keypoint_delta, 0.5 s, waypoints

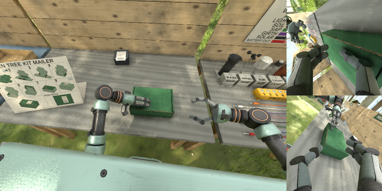R 249 503 255, -91 26 32, 8 -64 76, 60, tips 0 -39 146, 12 38 147, -12 38 147. L 14 549 307, 83 55 6, -55 79 28, 28, tips 0 23 145, 12 -23 146, -12 -23 147. Base. Head 7 56. Camera 660, 0 83 56, 100 0 0

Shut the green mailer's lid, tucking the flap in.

R500500500499503497500498504t500500500i500500501m500500500 L499500500497506501504496498t500507501i500500500m500500500 B500500500 E499500
